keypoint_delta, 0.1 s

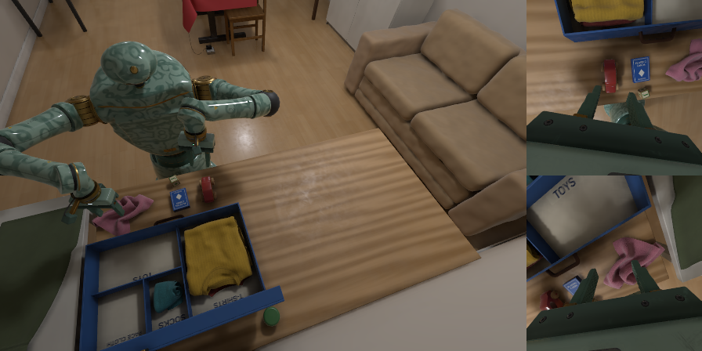R -487 757 331, 0 100 -3, -100 0 -4, 60. L -203 701 505, -6 99 -16, -100 -6 2, 47. Base. Camera 1677, 3 84 54, 100 -4 0

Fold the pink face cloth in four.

R499511494499501510499500504 L464514491491497506490500496 B500500500
